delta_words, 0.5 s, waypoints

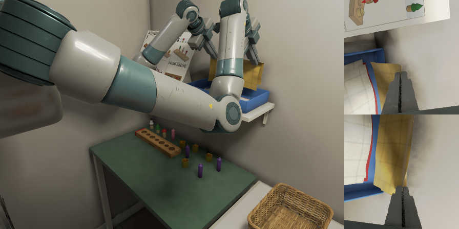R 328 152 857, 54 68 49, 50 -73 46, 2. L 193 153 1003, 53 69 50, 50 -73 47, 2. Base. Camera 705, 0 41 91, 100 0 0

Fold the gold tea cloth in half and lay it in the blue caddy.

R right 3 down 29 away 3 tipaway 0 close 1 L right 3 down 29 away 3 tipaway 0 close 1 B500500500
